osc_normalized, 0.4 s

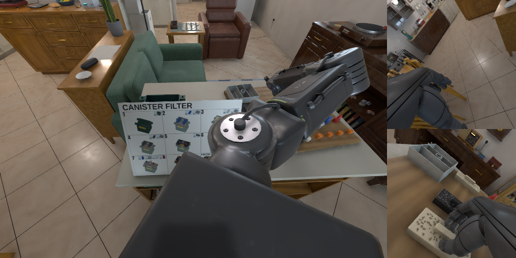R -53 -794 878, 6 -8 -99, -80 -60 0, 23, tips 12 21 105, 20 57 106, 5 57 106, -8 34 55, -18 33 50. L 514 241 1244, 0 0 -100, -100 0 0, 81, tips 13 10 103, 18 -89 104, 3 -90 105, -11 -90 102, -24 -88 86. Base. Head -63 52. Camera 85 -69 1403, 28 -55 -78, -89 -45 0

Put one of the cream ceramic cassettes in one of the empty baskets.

[0.001, 0.000, -0.002, 0.000, 0.000, 0.000, 0.51, 0.000, 0.018, 0.000, 0.000, -0.004, 0.000, 0.000, -0.003, 0.000, 0.000, 0.000, 0.000, 0.000, 0.000, 0.000, 0.000, 0.002, 0.000, 0.000, 0.000, 0.000, -1.00, 0.000, 0.000, 0.000, 0.000, 0.000, 0.000, 0.000, 0.000, 0.000, 0.000, 0.000, 0.000, 0.000, 0.000, 0.000, 0.000, 0.000, 0.000, 0.000, 0.000]
